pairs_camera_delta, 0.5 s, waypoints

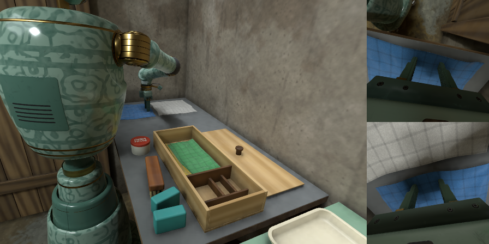R -231 -89 1341, -3 92 39, 36 38 -85, 50. L -416 -69 1278, -2 92 39, -37 -37 85, 51. Base. Camera 1263, 3 -92 -39

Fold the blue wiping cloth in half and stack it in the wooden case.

R: position x=+0 y=+2 z=+1 grip=-3 | L: position x=-1 y=+2 z=+1 grip=-2 | base forward=+0 left=+0 turn_left=+0.0
